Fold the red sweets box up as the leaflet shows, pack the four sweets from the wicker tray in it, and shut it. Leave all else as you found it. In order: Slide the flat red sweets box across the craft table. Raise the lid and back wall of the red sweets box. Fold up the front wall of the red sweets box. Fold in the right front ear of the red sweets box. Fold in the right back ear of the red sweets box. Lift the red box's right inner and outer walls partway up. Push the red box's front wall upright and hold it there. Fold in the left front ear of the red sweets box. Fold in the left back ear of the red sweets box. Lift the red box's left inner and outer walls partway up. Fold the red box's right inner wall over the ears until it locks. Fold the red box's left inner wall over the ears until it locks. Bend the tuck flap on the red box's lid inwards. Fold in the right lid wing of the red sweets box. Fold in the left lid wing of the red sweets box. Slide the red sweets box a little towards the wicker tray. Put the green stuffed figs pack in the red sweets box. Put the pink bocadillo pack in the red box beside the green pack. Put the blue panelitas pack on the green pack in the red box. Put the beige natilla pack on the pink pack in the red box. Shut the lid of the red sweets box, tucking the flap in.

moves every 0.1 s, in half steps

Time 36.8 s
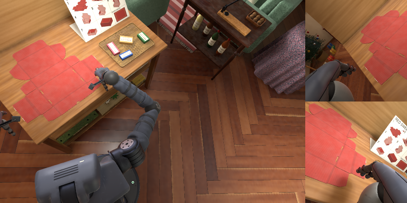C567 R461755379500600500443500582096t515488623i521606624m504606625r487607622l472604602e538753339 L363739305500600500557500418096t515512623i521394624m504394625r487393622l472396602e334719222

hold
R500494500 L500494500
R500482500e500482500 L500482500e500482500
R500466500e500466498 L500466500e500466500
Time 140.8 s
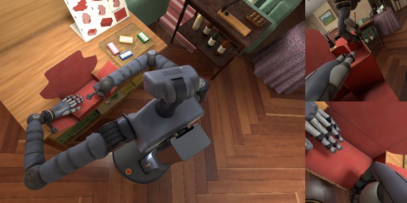C567 R463769360519596480435528570000t514534624i518546624m504549624r487549622l473549609e532722404 L421782337529594518441533426027t555396574i527357597m505350606r482355597l460378585e417715247

L502514498l500499500
Ll500500501
R498502504
Lt502501501
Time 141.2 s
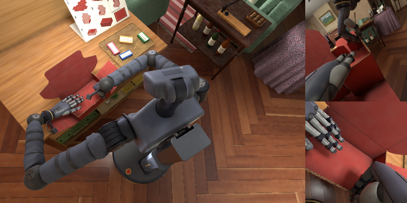C567 R462769360519596480435528570000t514533624i518546624m504549624r487549622l473549609e532722404 L421782337529594518441533427027t554395574i527357597m505350606r482355597l460378585e417715246

L504514498500500502500
R500504502
Lt503501501
Rt504518494i502490496
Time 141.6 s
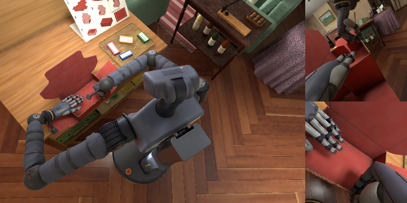C567 R462769361519596480435528570000t514534624i518546624m504549624r487549622l473549609e532722404 L421782338529594518441533427028t556396574i527357597m505350606r482355597l460378586e417715246

R500502502t502508498i501496499m500499500r500499500 Lt503502500
R500500502t500499500i499500500m500501500r500501500 Lt501501500
Rt499498500i497502500m500502500r500502500l500502500 Ll500499500
R500498502t500498499i498506501m500504500r500504500l500504500 Lt501501501
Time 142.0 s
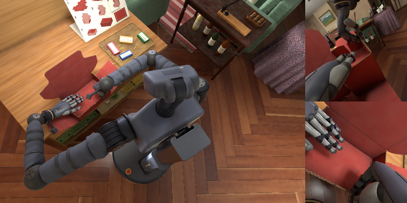C567 R462769361519596480435528570003t514531624i518547624m504550624r487550622l473549609e532722404 L421782338529594518441533426028t555396574i527357597m505350606r482355597l460377585e417715246

R500490500t500497499i499505499m500505500r500505500l499505500e498488504
R498480500t500491500i499516501m500512501r500516500l499515501e495474508
R498458500t500484501i501523501m500517501r500520500l499521501e489448511
R500432502500498500500t501478500i501528501m500526501r500521500l501524501e490422517 L502514496
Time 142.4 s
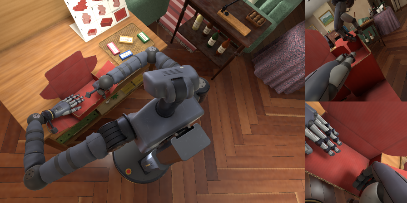C567 R462764361519596480435528571025t514522624i517562625m504562624r487565622l471564610e531716406 L421782338529594518441533426028t554396575i527357597m505350606r482355597l460377585e417715246

R507422513502488504500t501481500i503523500m500520501r500521500l499524500e507424527 Lt502500500
R513426531501474510500t500490500i503515500m500516501r500516500l500517499 Ll500500499
R521448546501460512500t500498500m500509500l501509499 Lt503501500
R526470557503452514500t500501500l502503499 Ll500499498
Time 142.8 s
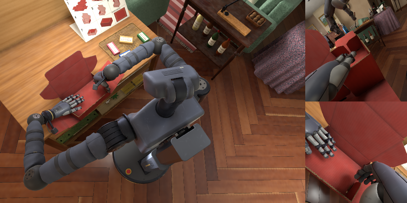C567 R465750367517597485422523558065t515505624i520586625m504585626r487586622l472588609e538704414 L422782337529594518441533426028t556396574i527357597m505350606r482355597l460377585e417715246

R526482561504450517500i501501500 Ll500500499
R526484561504450519500e594516542
R528486559502450518500 Ll500501501
R530488561502448516500 Ll500499499
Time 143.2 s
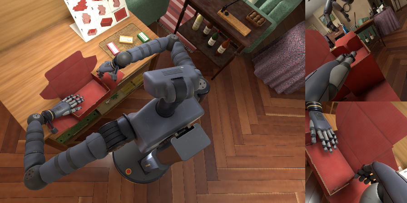C567 R471746380508599492404510525066t515506624i521587625m504587625r487587622l473589609e558706423 L421782337529594518441533426028t556396574i527357597m505350606r482355597l460377584e417715246

R528488561504448517500
R528488561504450517500 Lt501501501
R532492564502450518500
R534500566500450520500 Ll499500500
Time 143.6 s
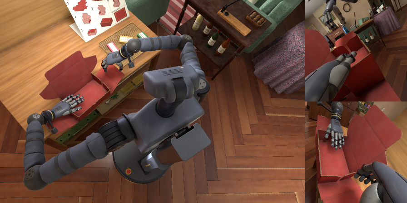C567 R478743395495600496402495483066t515506624i521587625m504587625r487587622l473590609e577708426 L422782337529594518441533426028t556396574i527357597m505350606r482355597l460376583e417715246

R539516570497454526500 Ll499500501
R545532573493458531500
R551550574489466533500 Ll500502503
R553564570484472535500
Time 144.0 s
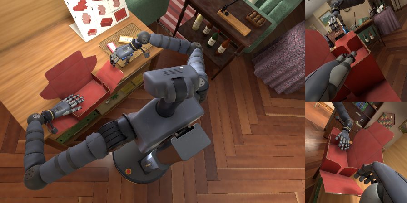C567 R488751410475596486414471458066t515506624i521587625m504587625r487587622l473590609e595718423 L421782338529594518441533426028t556396574i527357597m505350606r482355597l459377585e417715246

R548574561485478533500 Lt500501501
R539578552485480531500 Ll501501501
R519576528490484521500
R498568502495492512500 Lt501500500l501501501
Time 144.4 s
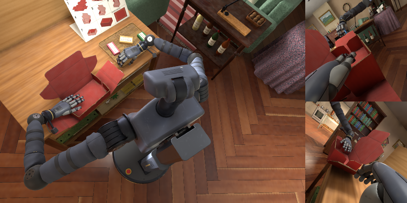C567 R494765419460588473427452452066t515506624i521587625m504587625r487587622l473590609e601732416 L421782338529594518441533426028t554396575i527357597m505350606r482355597l460378586e417715246

R491544491e489520493 Lt500499500
Lt501500500
Lt501501500
Ll500499499
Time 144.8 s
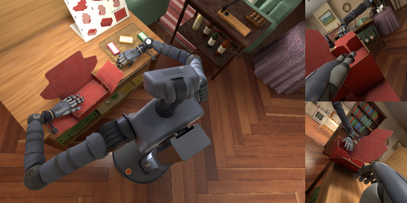C567 R493770417459587472428450451066t515506624i521587625m504587625r487587622l473590609e600735415 L421782338529594518441533426027t554395574i527357597m505350606r482355597l461378586e417715246

Lt502501500
hold
R498500498 Lt501500501l499500499
R491500493500498500500 Lt502501501
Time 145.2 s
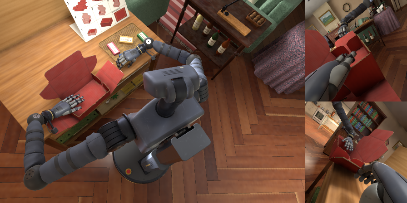C567 R493770417459587472428451451066t515506624i521587625m504587625r487587622l473590609e600735415 L421782338529594518441532426028t555396574i527357597m505350606r482355597l460377585e417715246

R479498488498496502500
R476490483495494506500 Lt500500501l500499500
R478482484495490508500 Ll500499499
R478476482493488509500 Ll500500501
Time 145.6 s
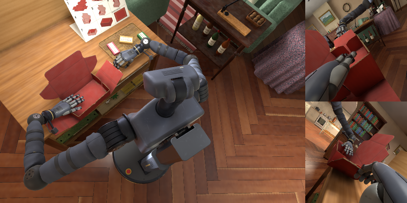C567 R488767414457584467433446449066t515506624i521587625m504587625r487587622l473590609e596736415 L422782337529594518441532426028t555396575i527357597m505350606r482355597l460376585e417715246

R478476482493490509500 Ll501502503
R485484488493494507500 Lt503501500l500500499
R494494495
R498500498500498500500
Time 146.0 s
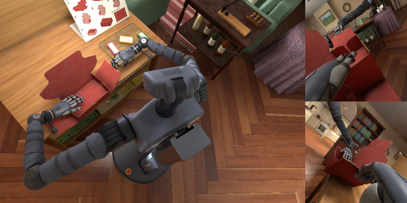C567 R486765411455581462438441448066t515506624i521587625m504587625r487587622l473590609e592738414 L421782338529594518441532426028t556396574i527357597m505350606r482355597l460377585e417715246

R500500500
Lt503502501
R498500500
R483490486493494505500 Lt502501501
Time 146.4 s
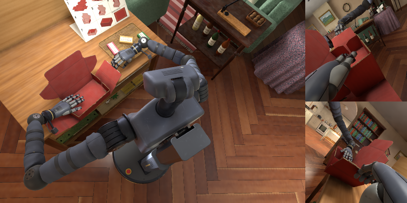C567 R485764411455581462438441448066t515506624i521587625m504587625r487587622l473590609e592738414 L421782338529594518441532426029t557397575i527357597m505350606r482355597l460377584e417715246

R465476468489484513500 L502512496500500500500
R452470459489480513500e442508498
R448472455489482509500e442500500 Lt499500500
R451478453491488507500m501501500 Lt498499500l500500501
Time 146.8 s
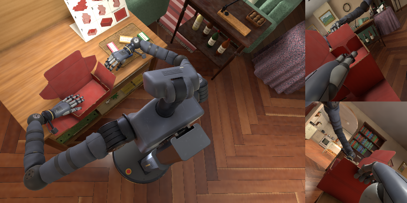C567 R475758402455573449451432446065t515506624i521587625m504587625r487587622l473590609e581739414 L422783337529594518441533426029t558397574i527357597m505350606r482355597l460377584e417715246

R453484449493494505500 Lt497499500
R458488454 Lt496498500
R466494460 Lt499500500l500500499
R480498478 L505512494498500498500t503501500l500500501
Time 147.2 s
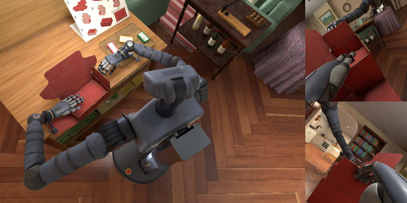C567 R467756393454571447453430447066t515506624i521587625m504587625r487587622l473590609e573741412 L421782337529594518441533426027t553395574i527357597m505350606r482355597l460377585e417715246

R493500491 L509512491
L511514489496500496500t504502500
L513514489494500495500t503502500l501501501
hold
